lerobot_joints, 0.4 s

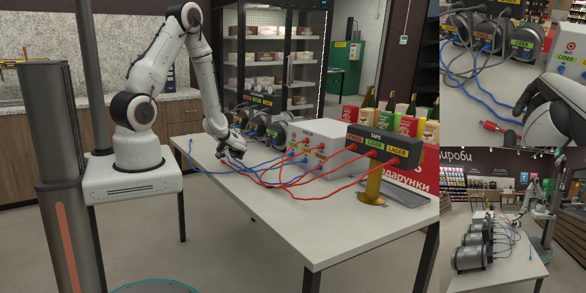R joints -28 32 134 -10 -38 57, 483 336 852, -8 46 -88, 98 20 2, 15, tips 24 41 155, 24 92 156, 9 61 105, -14 57 94, -30 55 85. Torso joints 591. Base. Camera 44 -959 1362, 28 91 -32, 95 -30 -1
{"j1.pos": -28.5, "j2.pos": 32.1, "j3.pos": 133.8, "j4.pos": -9.6, "j5.pos": -37.6, "j6.pos": 56.9, "grip.pos": 11, "thumb_x.pos": 24.1, "thumb_y.pos": 40.6, "thumb_z.pos": 154.6, "index_x.pos": 24.3, "index_y.pos": 92.4, "index_z.pos": 156.5, "middle_x.pos": 9.1, "middle_y.pos": 61.5, "middle_z.pos": 105.4, "ring_x.pos": -13.9, "ring_y.pos": 57.3, "ring_z.pos": 93.7, "little_x.pos": -29.9, "little_y.pos": 55.2, "little_z.pos": 84.6, "t1.pos": 590.7, "forward.pos": 0.0, "left.pos": 0.0, "turn_left.pos": 0.0}

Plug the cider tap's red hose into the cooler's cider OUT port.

{"j1.pos": -28.3, "j2.pos": 34.7, "j3.pos": 133.1, "j4.pos": -8.4, "j5.pos": -39.8, "j6.pos": 58.1, "grip.pos": 11, "thumb_x.pos": 24.2, "thumb_y.pos": 40.6, "thumb_z.pos": 154.6, "index_x.pos": 24.2, "index_y.pos": 92.0, "index_z.pos": 156.4, "middle_x.pos": 9.1, "middle_y.pos": 61.5, "middle_z.pos": 104.9, "ring_x.pos": -13.9, "ring_y.pos": 57.4, "ring_z.pos": 93.0, "little_x.pos": -29.5, "little_y.pos": 55.1, "little_z.pos": 84.6, "t1.pos": 590.8, "forward.pos": 0.3, "left.pos": 0.1, "turn_left.pos": 0.0}
